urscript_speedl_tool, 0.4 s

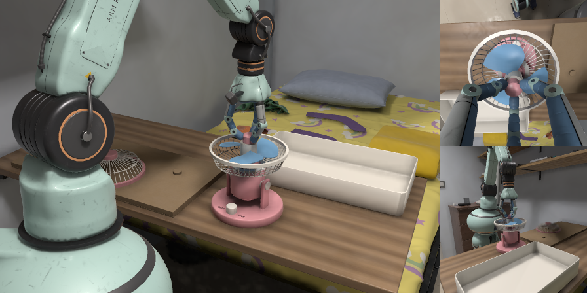R 70 421 1017, 1 100 1, -50 0 87, 24, tips 0 -20 146, 17 10 146, -17 11 146. Base. Camera 628, 0 41 91, 100 0 0

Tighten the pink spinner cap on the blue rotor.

speedl(in_tool([-0.001, 0.000, 0.000, 0.00, 0.00, 2.06]), a=5)
rq_move(238)
set_thumb([0.000, 0.000, 0.000])
set_index([-0.003, 0.000, 0.000])
set_middle([0.000, 0.000, 0.000])
set_base([0.000, 0.000, 0.000])
